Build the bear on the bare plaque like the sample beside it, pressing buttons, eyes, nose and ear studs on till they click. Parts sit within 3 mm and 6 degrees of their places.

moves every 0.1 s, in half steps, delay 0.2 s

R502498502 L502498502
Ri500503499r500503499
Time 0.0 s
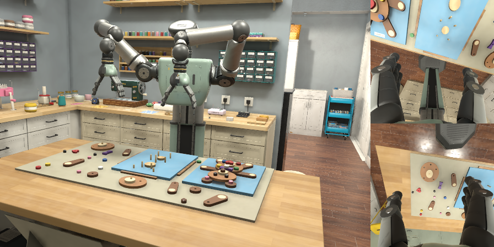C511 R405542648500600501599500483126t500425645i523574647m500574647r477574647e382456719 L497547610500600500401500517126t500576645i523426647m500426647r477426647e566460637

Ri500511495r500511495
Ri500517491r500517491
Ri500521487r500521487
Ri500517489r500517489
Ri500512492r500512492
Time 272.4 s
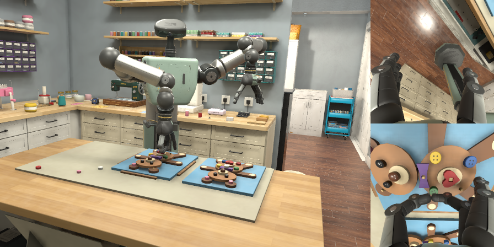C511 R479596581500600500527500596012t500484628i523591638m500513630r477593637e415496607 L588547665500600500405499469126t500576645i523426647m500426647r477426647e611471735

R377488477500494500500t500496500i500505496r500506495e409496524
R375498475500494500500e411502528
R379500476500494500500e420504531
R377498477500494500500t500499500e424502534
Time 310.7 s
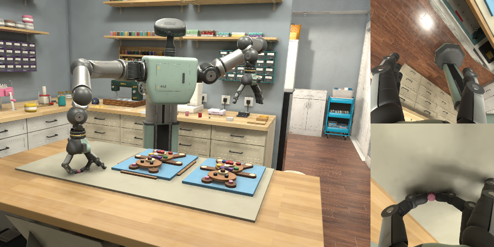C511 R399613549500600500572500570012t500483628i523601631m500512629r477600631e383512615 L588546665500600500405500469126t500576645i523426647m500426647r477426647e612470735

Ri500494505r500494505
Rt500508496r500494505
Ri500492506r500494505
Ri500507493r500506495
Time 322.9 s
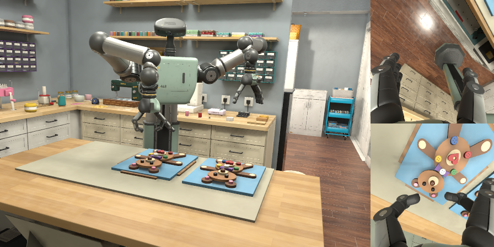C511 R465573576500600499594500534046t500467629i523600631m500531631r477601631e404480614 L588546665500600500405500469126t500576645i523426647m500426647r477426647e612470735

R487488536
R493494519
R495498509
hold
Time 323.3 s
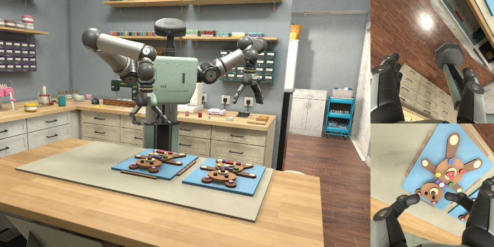C511 R461569588500600499594500534046t500467629i523600631m500531631r477601631e395478618 L588546665500600500405500469126t500576645i523426647m500426647r477426647e612470734

hold
Ri500504497
hold
Ri500502498
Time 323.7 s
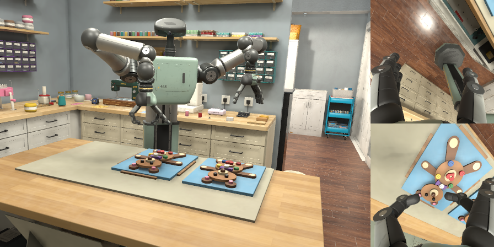C511 R460569589500600500594500534046t500467629i523600631m500531631r477601631e395478618 L588547665500600500405500469126t500576645i523426647m500426647r477426647e612470734

hold
hold
hold
hold
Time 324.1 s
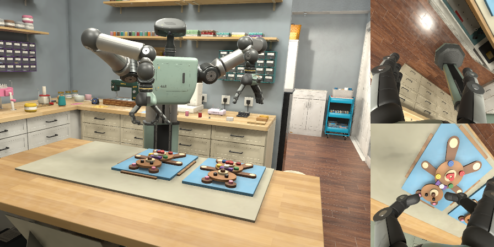C511 R460569589500600500594500534046t500467629i523603629m500531631r477601631e395478618 L588547665500600500405500469126t500576645i523426647m500426647r477426647e612470735

hold
hold
hold
hold
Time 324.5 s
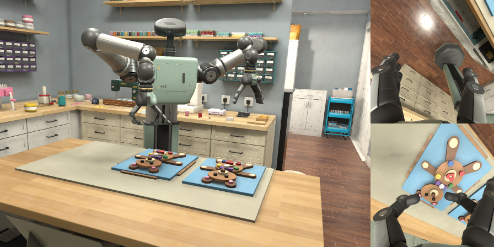C511 R460569589500600500594500534046t500467629i523603629m500531631r477601631e395478618 L588547665500600500405500469126t500576645i523426647m500426647r477426647e612470735

hold
hold
hold
hold
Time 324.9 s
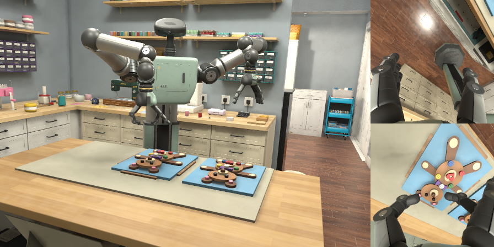C511 R460569589500600500594500534046t500467629i523603629m500531631r477601631e395478618 L588547665500600500405500469126t500576645i523426647m500426647r477426647e612470735

done
